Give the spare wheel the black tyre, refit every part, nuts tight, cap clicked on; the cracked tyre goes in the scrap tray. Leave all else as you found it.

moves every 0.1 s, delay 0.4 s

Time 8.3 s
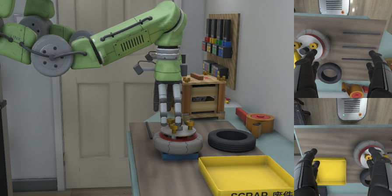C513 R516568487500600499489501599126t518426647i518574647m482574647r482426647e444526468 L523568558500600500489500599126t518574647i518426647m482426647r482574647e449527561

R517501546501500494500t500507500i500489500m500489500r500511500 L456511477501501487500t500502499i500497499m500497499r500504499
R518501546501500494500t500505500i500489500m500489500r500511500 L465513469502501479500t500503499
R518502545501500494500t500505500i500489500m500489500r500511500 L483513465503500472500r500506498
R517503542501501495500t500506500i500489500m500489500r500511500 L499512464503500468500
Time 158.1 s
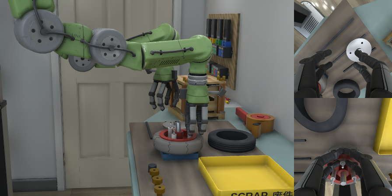C513 R541591524500600500509500400000t519494646i518507646m482512646r482485647e473523488 L519584580500600501564500577057t518537647i518463647m482464646r482536647e445538567

R498476499
R499467500
R498466497
R494476486
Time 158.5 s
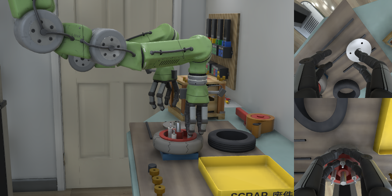C513 R541591524500600500509500400000t519494646i518507646m482512646r482485647e473523487 L519584580500600501564500577057t518537647i518463647m482464646r482536647e445538567

R490491473
R485508461
R482519453
R481525450
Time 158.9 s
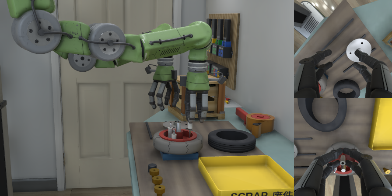C513 R541579524500600500509500400000t519494646i518507646m482512646r482485647e473519487 L519584580500600501564500577057t518537647i518463647m482464646r482536647e445538567

R481525451
R482528454
R484531459
R490531472
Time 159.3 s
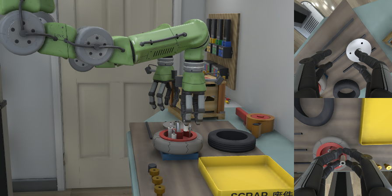C513 R536581510500600500509500400000t519494646i518507646m482512646r482485647e464522479 L519584580500600500564500577057t518537647i518463647m482464646r482536647e445538567

R495528486
R498521495
R498513499
R499505500
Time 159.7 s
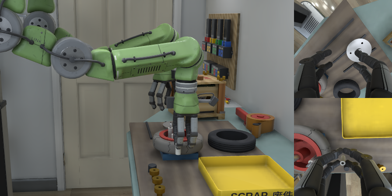C513 R529592491500600500509500400000t519494646i518507646m482512646r482485647e454529470 L519584580500600501564500577057t518537647i518463647m482464646r482536647e445538567

hold
hold
hold
hold
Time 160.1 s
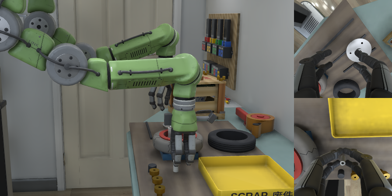C513 R528602487500600500509500400000t519494646i518507646m482512646r482485647e453532469 L519584580500600501564500577057t518537647i518463647m482464646r482536647e445538567

hold
R500500501
hold
hold
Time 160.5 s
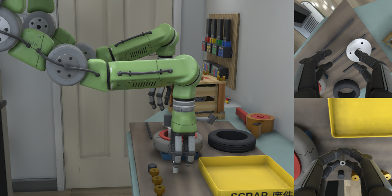C513 R527602487500600500509500400000t519494646i518507646m482512646r482485647e453532469 L519584580500600501564500577057t518537647i518463647m482464646r482536647e445538567

hold
R499500500t500500499i500499499m500497499r500503499
Rt500493500i500506500m500503500r500498499
Rt500485501i500515501m500510501r500493500
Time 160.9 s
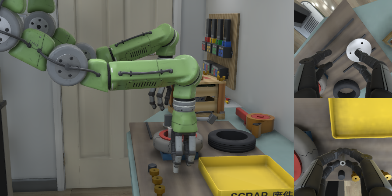C513 R528602487500600500509500400000t519494646i518507646m482512646r482485646e453532469 L519584580500600501564500577057t518537647i518463647m482464646r482536647e445538567

Rt500484501i500517501m500511500r500491500
R499499499m500509500
R499497499i500506500
R499491500
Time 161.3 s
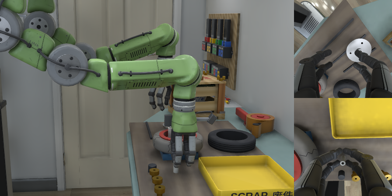C513 R528602487500600500509500400004t519490646i518510646m482514646r482484646e453532470 L519584580500600501564500577057t518537647i518463647m482464646r482536647e445538567

R499485500500502500500
R500477503500509500500
R499473506500519500500
R499478510500533500500
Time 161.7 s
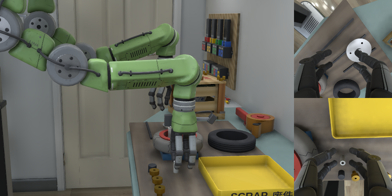C513 R528602487500600500509500400032t519476647i518524647m482524646r482476646e453532469 L519584580500600501564500577057t518537647i518463647m482464646r482536647e445538567

R498488513500545500500
R496493515500550501500
R495493516500550501500
R494493517500551500500e501501505
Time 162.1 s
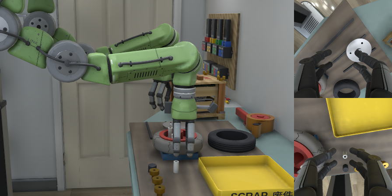C513 R528592489500600500490500401032t519476647i518524647m482525646r482476646e453530470 L519584580500600501564500577057t518537647i518463647m482464646r482536647e445538567

R493494518500551500500
R492494519500551500500
R492494520500550500500
R492494522500549500500
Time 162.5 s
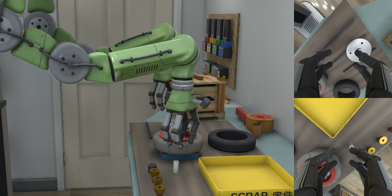C513 R527589495500600500428500431032t519476647i518524647m482525646r482476646e453531471 L519584580500600501564500577057t518537647i518463647m482464646r482536647e445538567

R492494521500546501500
R494498516500536501500
R496502511500524500500
R497503505500512500500
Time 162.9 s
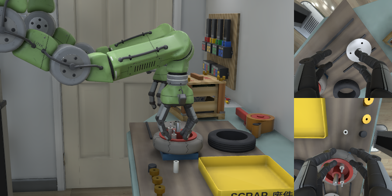C513 R524587504501600500400501496032t519476647i518524647m482525646r482476646e453533473 L519584580500600501564500577057t518537647i518463647m482464646r482536647e445538567

hold
hold
hold
hold
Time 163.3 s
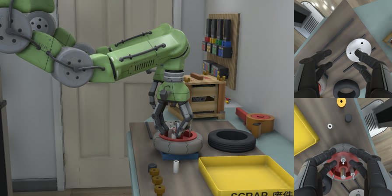C513 R522587510500600499409500540032t519476647i518524647m482525646r482476646e454534476 L519584580500600501564500577057t518537647i518463647m482464646r482536647e445538567

R499503500t500505500i500495500m500495500r500504500
R499507500501500500500
R499508500t500505500i500495500m500495500r500504500
R499507499t500505500i500495500m500495500r500504500
R499505499t500505500i500495500m500495500r500504500
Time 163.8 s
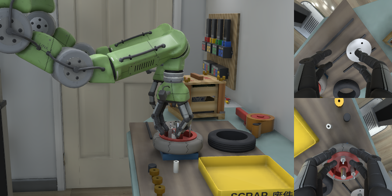C513 R522587510500600500409500542032t519476647i518524647m482525646r482476646e454535476 L519584580500600501564500577057t518537647i518463647m482464646r482536647e445538567

R499504499t500505500i500495500m500495500r500504500
Rt500505500i500495500m500495500r500504500
Rt500505500i500495500m500495500r500504500
Rt500505500i500495500m500495500r500504500
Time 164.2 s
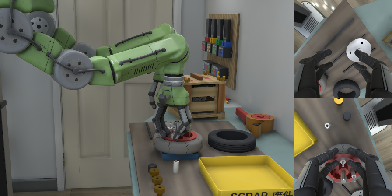C513 R522590510500600500409499542020t519482647i518519647m482519646r482480646e453536476 L519584580500600501564500577057t518537647i518463647m482464646r482536647e445538567

Rt500505500i500495500m500499500r500500501
Rt500505500i500494500r500499500
Rt500504500i500494500
Rt500502499i500497498m500495498r500506498
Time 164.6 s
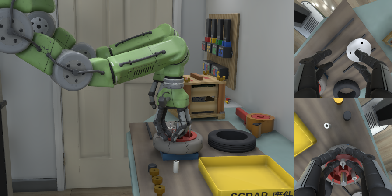C513 R522591510500600500409500542008t519489647i518513647m482513647r482485646e453536476 L519584580500600501564500577057t518537647i518463647m482464646r482536647e445538567

Rt500505497i500492495m500489496r500511496
Rt500502498i500496497m500493498r500507498
hold
R499498500
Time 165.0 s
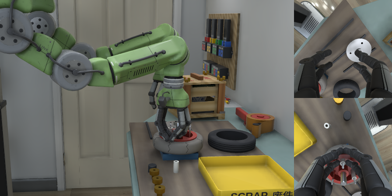C513 R522591510500600500409500542000t519494647i518508647m482513647r482484647e453536476 L519584580500600501564500577057t518537647i518463647m482464646r482536647e445538567

R499488500
R499477499
R500469499
R499467497
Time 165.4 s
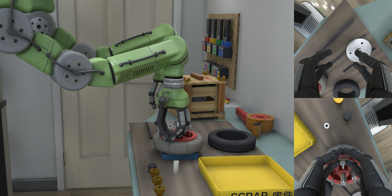C513 R522591510500600500409500542000t519494646i518507646m482512647r482486647e453536476 L519584580500600501564500577057t518537647i518463647m482464646r482536647e445538567

R500477486
R500493472
R500510459
R500521451
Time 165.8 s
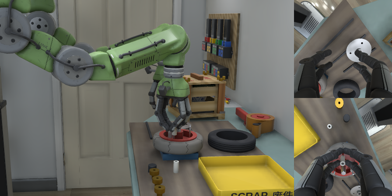C513 R522581510500600501409500542000t519494646i518507646m482512647r482486647e454534476 L519584580500600501564500577057t518537647i518463647m482464646r482536647e445538567

R500528448
R501528448
R501528449
R500527452
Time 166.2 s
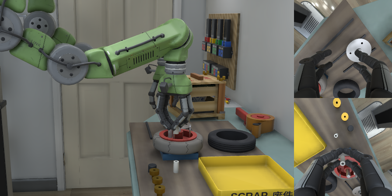C513 R522580498500600501409499542000t519494646i518507646m482512647r482486647e452532472 L519584580500600500564500577057t518537647i518463647m482464646r482536647e445538567

R499527465
R500525479499500499500
R500519491
R499511497
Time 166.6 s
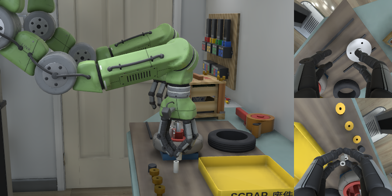C513 R523592476499600501409499542000t519494646i518507646m482512647r482486647e447537467 L519584580500600501564500577057t518537647i518463647m482464646r482536647e445538567

R499505501
hold
hold
hold
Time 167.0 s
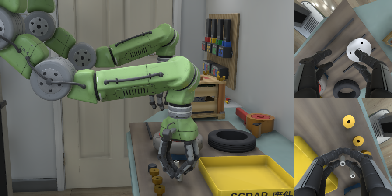C513 R523601468500600501409499542000t519494646i518507646m482512647r482486647e446540465 L519584580500600501564500577057t518537647i518463647m482464646r482536647e445538567

Rt500501499i500499499m500496498r500505498
R499501500t500493500i500506500m500503499r500499499
Rt500485501i500514501m500510500r500492500
R499500500t500483501i500516501m500512500r500490500
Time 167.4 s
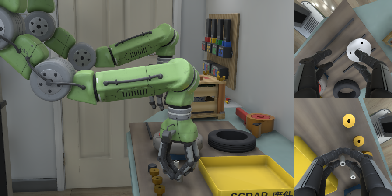C513 R523602468500600500409500542000t519494646i518507646m482512647r482486647e446540465 L519584580500600501564500577057t518537647i518463647m482464646r482536647e445538567

R499498500
R499496499
R499491499
R499484500
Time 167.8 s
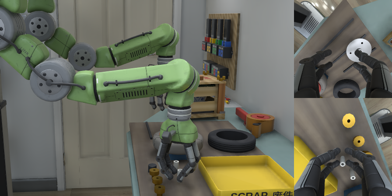C513 R523603468500600500409500542016t519483647i518515646m482517646r482482646e446540465 L519584580500600501564500577057t518537647i518463647m482464646r482536647e445538567

R499473502500501500500
R499463504500504500500e503485501 Le501501500
R497457515500515500500
R495457528500526500500
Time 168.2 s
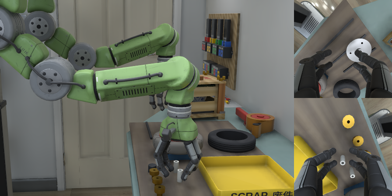C513 R523600468500600500409500542032t519475647i518524647m482524646r482476646e446540465 L519584580500600501564500577057t518537647i518463647m482464646r482536647e445538567

R493469542500538501500
R492483551500547501500
R492494556500552501500
R494498558501552501500
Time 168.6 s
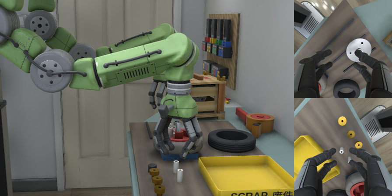C513 R522585472501600500416500554033t519475647i518524647m482524646r482475646e446535465 L519584580500600501564500577057t518537647i518463647m482464646r482536647e445538567

R495499558501552500500
R496499558501552500500
R498499558501552500500
R499500556501552501500
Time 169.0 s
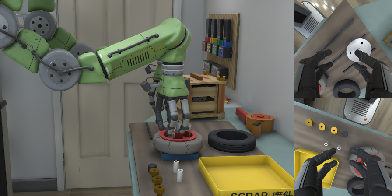C513 R520578493500600499467501595033t519475647i518524647m482524646r482475646e448535469 L519584580500600501564500577057t518537647i518463647m482464646r482536647e445538567

R500506553501549500500
R501513547501544500500
R501518531501529500500
R500519513501514500500
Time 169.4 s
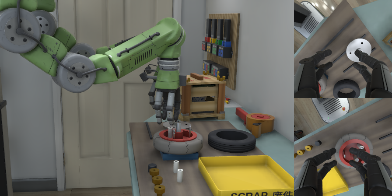C513 R519578517500600499540500592033t519475647i518524647m482524646r482475646e454538478 L519584580500600501564500577057t518537647i518463647m482464646r482536647e445538567

R500513502
R499505499
hold
hold
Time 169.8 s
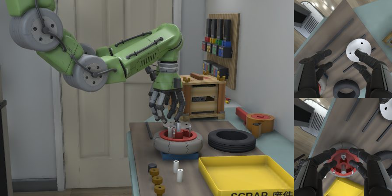C513 R519584534499600499581501559033t519475647i518524647m482524646r482475646e460540488 L519584581500600501564500577057t518537647i518463647m482464646r482536647e445538567

hold
R500504499t500503500i500497500m500498500r500502500
R499507498t500506500i500495500m500495500r500504500
R499508498i500495500r500504500
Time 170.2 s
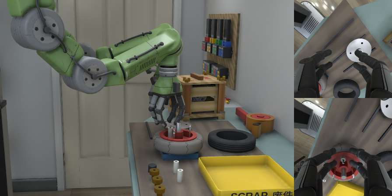C513 R519587534500600500582500558033t519475647i518524647m482524646r482475646e460541488 L519584580500600501564500577057t518537647i518463647m482464646r482536647e445538567

R499507498t500506500i500495500m500495500r500504500
R499505499t500505500i500495500m500495500r500504500
R499504499t500505500i500495500m500495500r500504500
Rt500505500i500495500m500495500r500504500
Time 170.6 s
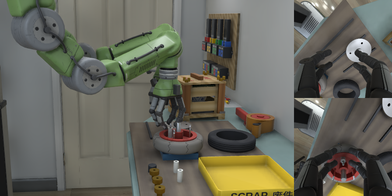C513 R519589534500600500581500558025t519480647i518521647m482522646r482478646e460541488 L519584581500600501564500577057t518537647i518463647m482464646r482536647e445538567

Rt500505500i500495500m500495500r500504500
Rt500505500i500495500m500495500r500504500
Rt500505500i500495500m500499500r500504500
Rt500505500i500494500m500501500r500504500
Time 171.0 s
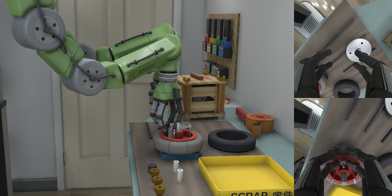C513 R519591534500600500581500558013t519486647i518515647m482516646r482482646e460542487 L519584580500600501564500577057t518537647i518463647m482464646r482536647e445538567

Rt500504500i500494500r500499500
Rt500502499i500497499m500495499r500503499
Rt500505497i500493496m500489496r500508497
Rt500503498i500496497m500493498r500505498
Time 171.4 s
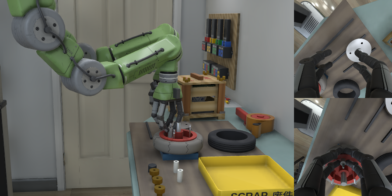C513 R520591534500600500581500558001t519492647i518509647m482514647r482486647e460542487 L519584580500600501564500577057t518537647i518463647m482464646r482536647e445538567

hold
R499494499m500494498
R499484499
R499473499 L499496496
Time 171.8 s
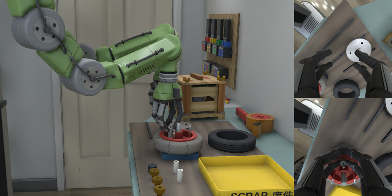C513 R519591534500600500581500558000t519494646i518507646m482513647r482487646e459542487 L519584580500600501564500577057t518537647i518463647m482464646r482536647e445538567

R499466499 L500488489499501499500
R499468493500501500500 L502486478499503499500
R501476480500503500500 L506490463499505498500
R502488465500505500500 L508497450498506498500
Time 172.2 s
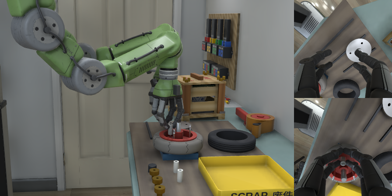C513 R520587534500600500581500558000t519494646i518507646m482513647r482487646e460542487 L519584580500600501564500577057t518537647i518463647m482464646r482536647e445538567

R503499453500506500500 L508499445498506498500
R504507446500507500500 L508499445498506498500
R504510443499508500500 L508499445497507498500
R504510443499508501500 L508499446497507498500
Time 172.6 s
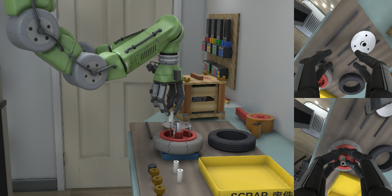C513 R520576529500600501583499556000t519494646i518507646m482513647r482486646e461538487 L521580569502600499568499574057t518537647i518463647m482464646r482536647e445537565

R504510444499508500500 L508499447497507498500
R504510445499508500500 L508499448497506497500
R503510445499507500500 L508499449496506498500
R504510445499507500500 L506501457497505498500e512501486
